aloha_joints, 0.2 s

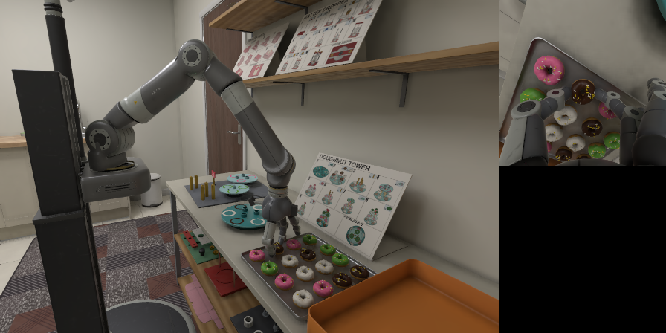R joints 32 47 -10 99 2 41 -91, 494 -360 792, 0 0 -100, 86 51 0, 40, tips 0 -32 175, 30 115 165, 0 31 177, -30 115 165. Torso joints 741. Base. Camera 52 -991 1246, 46 85 -24, 88 -48 0
[0.551, 0.819, -0.183, 1.727, 0.040, 0.717, -1.582, 0.26, 0.000, -0.032, 0.175, 0.030, 0.115, 0.165, 0.000, 0.031, 0.177, -0.030, 0.115, 0.165, 0.741, 0.000, 0.000, 0.000]

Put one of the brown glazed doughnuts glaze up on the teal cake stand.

[0.532, 0.777, -0.191, 1.738, 0.021, 0.753, -1.573, 0.24, 0.000, -0.031, 0.175, 0.030, 0.111, 0.168, 0.000, 0.028, 0.177, -0.030, 0.111, 0.168, 0.741, 0.000, 0.000, 0.000]
